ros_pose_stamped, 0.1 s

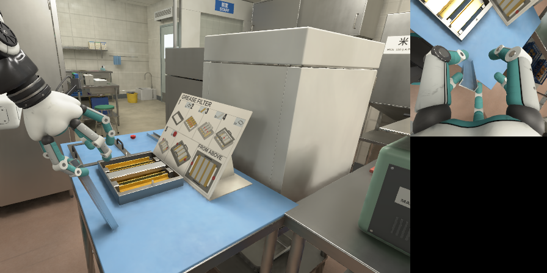R 293 -348 204, 52 9 -85, -10 -98 -16, 71, tips 0 -43 147, 42 -14 146, 26 35 147, -25 35 147, -42 -14 147. Base. Camera 221 -859 408, 56 77 -32, 82 -58 4
pose: {position: {x: 0.2929, y: -0.3479, z: 0.2035}, orientation: {x: -0.958, y: 0.071, z: -0.268, w: 0.065}}
gripper: {position: 0.0706}
thumb: {thumb_x: 0.0000, thumb_y: -0.0433, thumb_z: 0.1466}
index: {index_x: 0.0417, index_y: -0.0135, index_z: 0.1465}
middle: {middle_x: 0.0258, middle_y: 0.0347, middle_z: 0.1465}
ring: {ring_x: -0.0253, ring_y: 0.0351, ring_z: 0.1466}
little: {little_x: -0.0416, little_y: -0.0141, little_z: 0.1466}
base: {forward: 0.0000, left: 0.0000, turn_left: 0.000}

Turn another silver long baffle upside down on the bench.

pose: {position: {x: 0.3168, y: -0.3458, z: 0.2073}, orientation: {x: -0.950, y: 0.142, z: -0.273, w: 0.045}}
gripper: {position: 0.0677}
thumb: {thumb_x: 0.0000, thumb_y: -0.0440, thumb_z: 0.1466}
index: {index_x: 0.0417, index_y: -0.0131, index_z: 0.1465}
middle: {middle_x: 0.0260, middle_y: 0.0349, middle_z: 0.1465}
ring: {ring_x: -0.0257, ring_y: 0.0287, ring_z: 0.1452}
little: {little_x: -0.0378, little_y: -0.0088, little_z: 0.1456}
base: {forward: -0.0002, left: -0.0002, turn_left: 0.000}
